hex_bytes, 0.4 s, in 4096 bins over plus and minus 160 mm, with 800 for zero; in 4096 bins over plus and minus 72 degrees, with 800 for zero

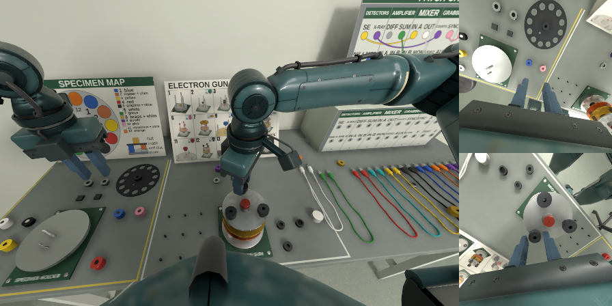R 29 306 229, 0 100 1, -48 0 -88, 31. L -299 274 237, 0 100 0, 97 0 24, 29. Base. Camera 465, 0 68 74, 100 0 0

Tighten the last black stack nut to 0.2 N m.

7FF7FF805804801B10FFF800800800800800800BB6800800800
